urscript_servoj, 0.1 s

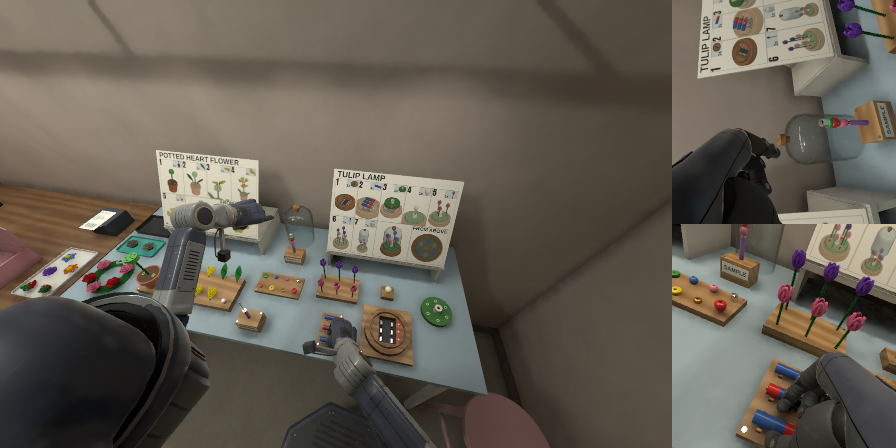R joints -23 0 -34 84 -23 -47 67, 333 126 825, -4 34 -94, 99 13 1, 10, tips 15 28 125, 15 63 125, 6 44 74, -10 40 66, -21 39 60. L joints 78 37 -52 95 51 -67 -77, 521 449 1056, 46 44 -77, -69 72 0, 72, tips 15 12 123, 16 -105 124, 6 -44 75, -10 -40 66, -22 -39 60. Torso joints 709. Base. Camera 109 27 1572, 67 22 -71, 32 -95 0
servoj([-0.3994, -0.0062, -0.6017, 1.4604, -0.4048, -0.8172, 1.1649]) # right
rq_move(228) # right
set_thumb([0.015, 0.028, 0.125]) # right
set_index([0.015, 0.063, 0.125]) # right
set_middle([0.006, 0.044, 0.074]) # right
set_ring([-0.010, 0.040, 0.066]) # right
set_little([-0.021, 0.039, 0.060]) # right
servoj([1.3612, 0.6394, -0.9094, 1.6544, 0.8964, -1.1737, -1.3399]) # left
rq_move(64) # left
set_thumb([0.015, 0.012, 0.123]) # left
set_index([0.016, -0.105, 0.124]) # left
set_middle([0.006, -0.044, 0.075]) # left
set_ring([-0.010, -0.040, 0.066]) # left
set_little([-0.022, -0.039, 0.060]) # left
set_torso([0.709])
set_base([0.000, 0.000, 0.0000])

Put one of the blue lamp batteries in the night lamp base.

servoj([-0.3998, 0.0016, -0.6019, 1.4323, -0.3973, -0.8075, 1.1703]) # right
set_thumb([0.015, 0.029, 0.125]) # right
set_index([0.015, 0.064, 0.126]) # right
set_ring([-0.010, 0.041, 0.065]) # right
set_little([-0.021, 0.039, 0.059]) # right
servoj([1.3566, 0.6434, -0.9084, 1.6456, 0.8983, -1.1705, -1.3405]) # left
set_index([0.016, -0.106, 0.124]) # left
set_little([-0.021, -0.039, 0.059]) # left
set_base([0.000, 0.000, 0.0001])
